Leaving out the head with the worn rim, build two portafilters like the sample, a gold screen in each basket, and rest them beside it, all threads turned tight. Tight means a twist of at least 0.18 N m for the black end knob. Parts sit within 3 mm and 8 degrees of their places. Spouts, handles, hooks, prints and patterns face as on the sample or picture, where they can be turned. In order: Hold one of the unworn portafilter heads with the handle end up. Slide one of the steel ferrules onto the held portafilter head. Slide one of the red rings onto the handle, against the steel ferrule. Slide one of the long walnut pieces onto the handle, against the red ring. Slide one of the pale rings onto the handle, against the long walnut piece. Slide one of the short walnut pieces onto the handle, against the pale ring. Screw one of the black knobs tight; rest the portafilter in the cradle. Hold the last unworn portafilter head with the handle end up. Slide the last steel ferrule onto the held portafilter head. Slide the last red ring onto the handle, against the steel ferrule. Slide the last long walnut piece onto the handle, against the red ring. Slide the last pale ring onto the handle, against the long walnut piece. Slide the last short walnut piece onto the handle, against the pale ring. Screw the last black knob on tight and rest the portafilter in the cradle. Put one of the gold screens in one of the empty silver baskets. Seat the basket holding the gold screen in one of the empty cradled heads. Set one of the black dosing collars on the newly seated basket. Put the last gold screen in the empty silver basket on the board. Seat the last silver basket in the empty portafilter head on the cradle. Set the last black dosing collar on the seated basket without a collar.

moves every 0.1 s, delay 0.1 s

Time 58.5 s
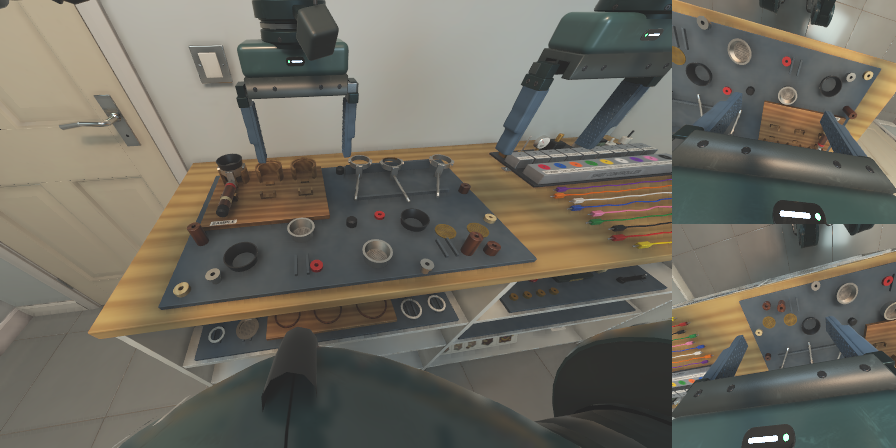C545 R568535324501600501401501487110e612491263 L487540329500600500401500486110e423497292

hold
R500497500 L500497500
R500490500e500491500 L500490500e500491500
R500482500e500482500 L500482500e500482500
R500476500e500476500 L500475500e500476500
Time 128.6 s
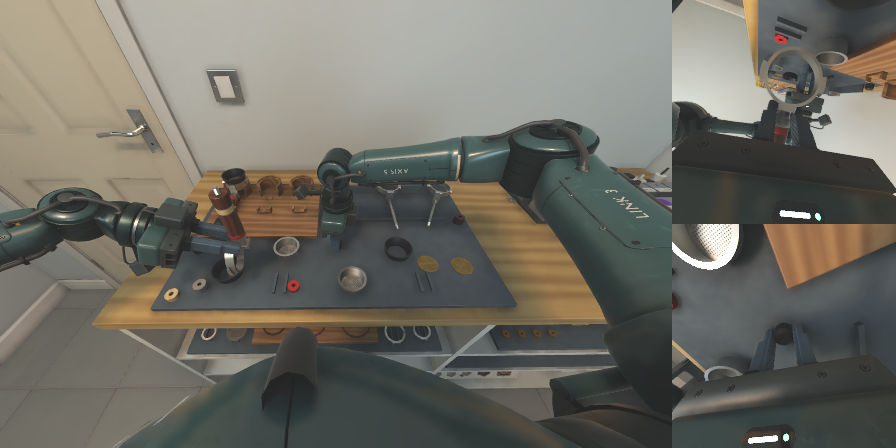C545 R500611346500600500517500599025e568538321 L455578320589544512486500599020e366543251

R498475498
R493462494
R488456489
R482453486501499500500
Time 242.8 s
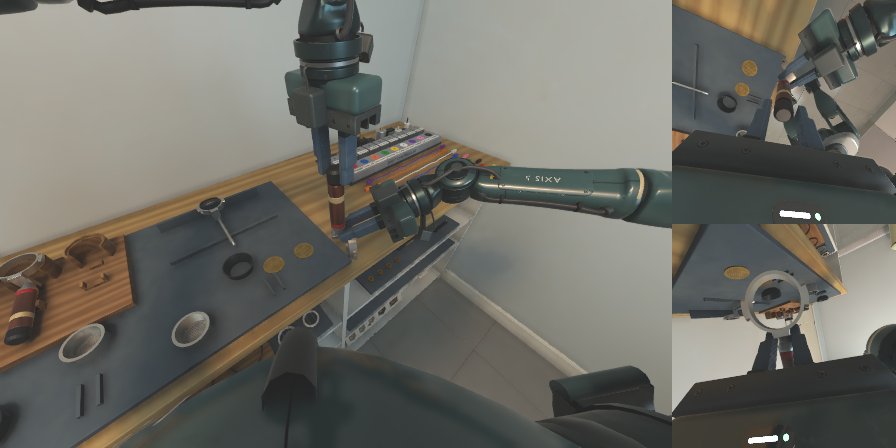C545 R500579327411544488513500401020e612539296 L498547326504600501580497440034e428495292

L500500500497444499500
L500500500497444499500
L500500500497443499500e509484487
L500500499498444500500
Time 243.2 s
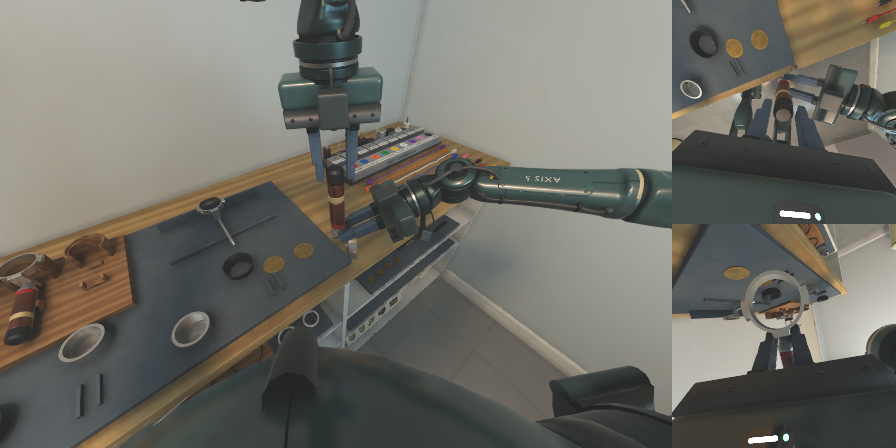C545 R500579327411544488513500401020e612539296 L498547326505600501600495508034e430490288

L501499500498444500500
L500500500497444499500
L500500500497443499500
L500500499498445499500
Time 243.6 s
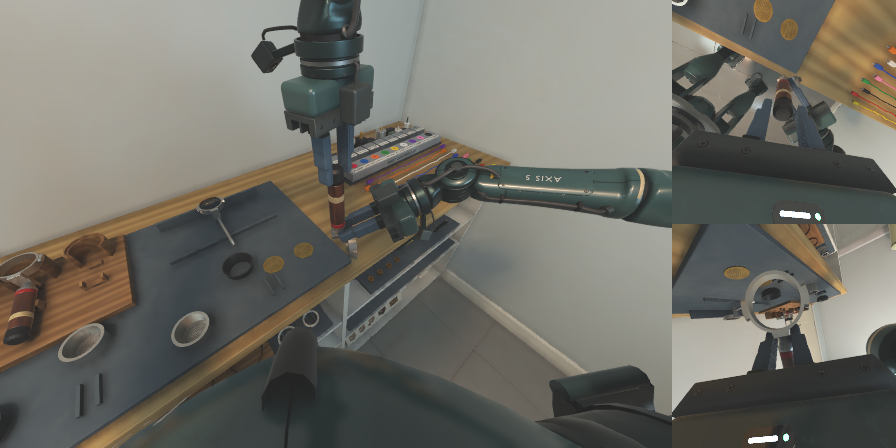C545 R500578327411544488513500401020e612539296 L498547326504600501563496578034e434483283

L500500499498452499500
L500500500498463499466
L500500501499479500500
L500500500500494500500
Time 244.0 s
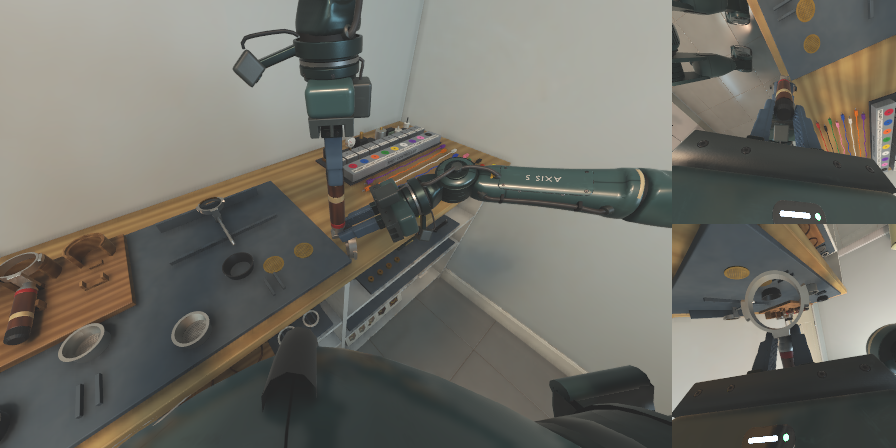C545 R500578327411544488513500401020e613539296 L498547326504600501495499600026e438479278

L500500500501511500500
L500500500501526500500
L500500500502540501500
L500500500502549501500e490509511
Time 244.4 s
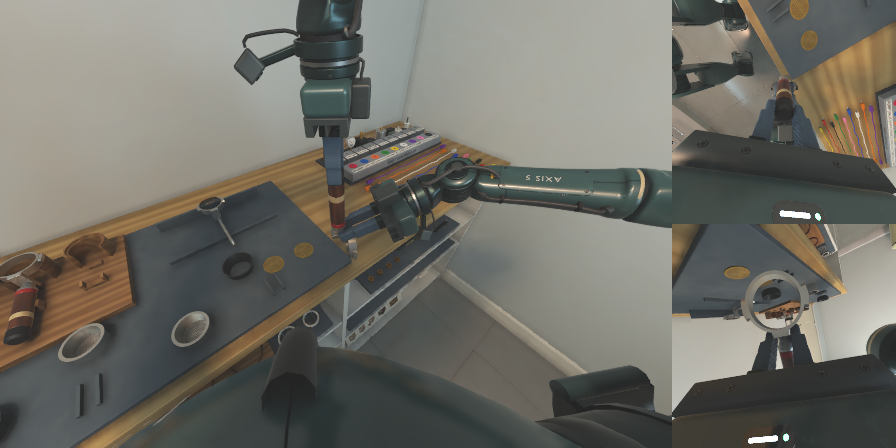C545 R500578327411544488513500401020e613539296 L498547326504600501517498599025e438479279

L500500500502553501500
L500500500503554501500
L500500500503554501500
L500500500502554501500
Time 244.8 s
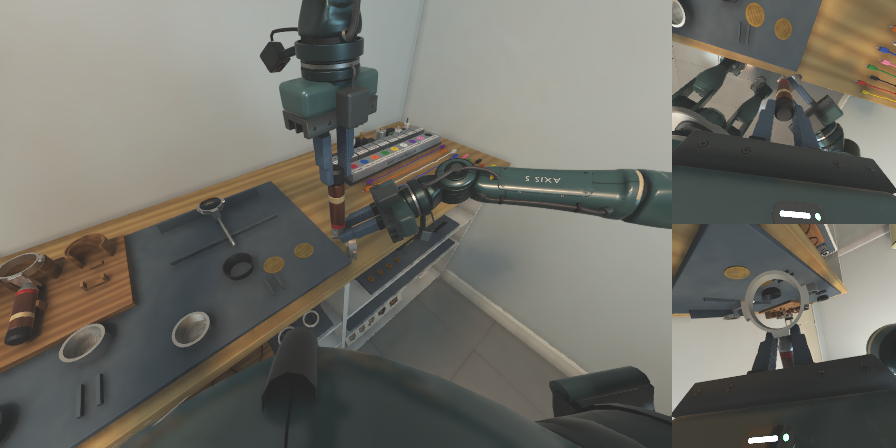C545 R500579327411543488513500401020e613540296 L498547326504600502580496559025e433484284

L500500500502554500500
L500500500503554500500
L500500500503554501500e494512508
L500500500503554501500
